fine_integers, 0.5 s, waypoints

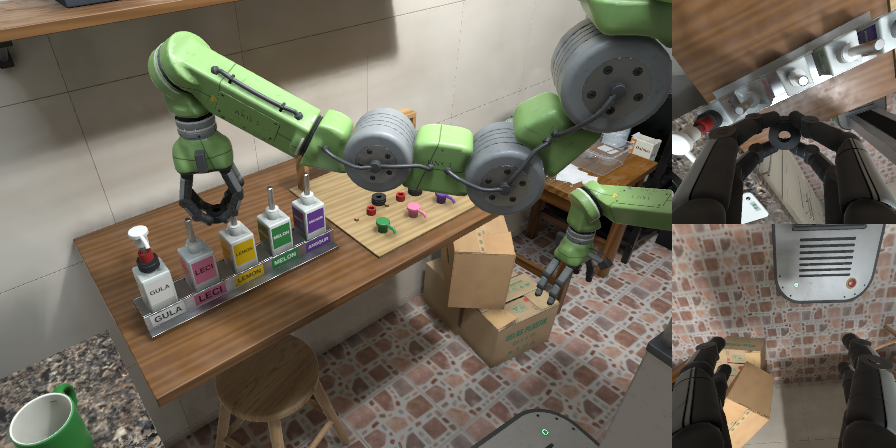R 252 -187 713, 0 0 -100, 0 100 0, 126, tips 18 -74 147, 18 74 147, -18 74 147, -18 -74 147. L 471 589 1116, -1 -1 -100, -37 -93 1, 8, tips 20 12 144, 18 -12 145, -18 -12 145, -18 13 145. Base. Camera -244 773 1584, 70 -41 -58, -53 -85 -3
25158,-18677,71304,0,-31401,7,12610,1842,-7385,14667,1842,7367,14673,-1842,7366,14673,-1842,-7366,14673,47133,58927,111591,30724,-5907,-63,795,1973,1181,14430,1842,-1214,14459,-1842,-1249,14473,-1842,1331,14472,0,0,0

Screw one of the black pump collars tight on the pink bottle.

25161,-18682,71297,-1,-31408,5,12610,1842,-7381,14669,1842,7362,14675,-1842,7362,14675,-1842,-7362,14675,51092,63343,112007,31305,-2746,-4,0,1850,-477,13601,1842,1407,13025,-1842,1370,13030,-1842,-1366,13109,6,2,-2
